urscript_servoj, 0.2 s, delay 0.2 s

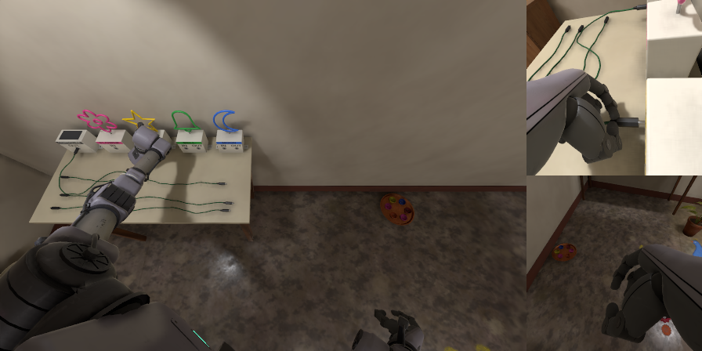R joints -26 6 134 -13 -79 80, 332 -324 138, 31 33 -89, 40 -90 -19, 10, tips 16 29 108, 22 64 110, 5 43 74, -11 40 66, -27 38 60. L joints 6 45 50 14 -76 144, 280 775 28, 27 24 -93, 89 -42 15, 0, tips 14 -39 108, 21 -53 110, 5 -45 64, -12 -43 57, -28 -40 52. Torso joints 540. Base. Head 36 64. Camera 210 36 831, 35 26 -90, 59 -81 0
servoj([-0.4547, 0.0968, 2.3408, -0.2337, -1.3791, 1.3887]) # right
rq_move(230) # right
set_thumb([0.016, 0.029, 0.108]) # right
set_index([0.022, 0.064, 0.110]) # right
set_middle([0.005, 0.043, 0.074]) # right
set_ring([-0.011, 0.040, 0.066]) # right
set_little([-0.027, 0.038, 0.060]) # right
servoj([0.1124, 0.7779, 0.8699, 0.2483, -1.3191, 2.5169]) # left
rq_move(255) # left
set_thumb([0.014, -0.039, 0.108]) # left
set_index([0.021, -0.053, 0.110]) # left
set_middle([0.005, -0.045, 0.064]) # left
set_ring([-0.012, -0.043, 0.057]) # left
set_little([-0.028, -0.040, 0.052]) # left
set_torso([0.540])
set_base([0.000, 0.000, 0.0000])
set_head([0.6255, 1.1180])

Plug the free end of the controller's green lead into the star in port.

servoj([-0.4505, 0.0952, 2.3391, -0.2342, -1.3803, 1.3871]) # right
rq_move(229) # right
set_thumb([0.015, 0.028, 0.109]) # right
set_index([0.023, 0.064, 0.110]) # right
set_middle([0.005, 0.043, 0.075]) # right
set_ring([-0.012, 0.041, 0.065]) # right
set_little([-0.027, 0.037, 0.059]) # right
servoj([0.1016, 0.7888, 0.8924, 0.2531, -1.3106, 2.4815]) # left
rq_move(254) # left
set_thumb([0.018, -0.054, 0.100]) # left
set_index([0.020, -0.037, 0.099]) # left
set_middle([0.005, -0.045, 0.063]) # left
set_ring([-0.012, -0.043, 0.056]) # left
set_little([-0.027, -0.040, 0.052]) # left
set_base([0.000, 0.000, -0.0001])
set_head([0.6236, 1.1179])
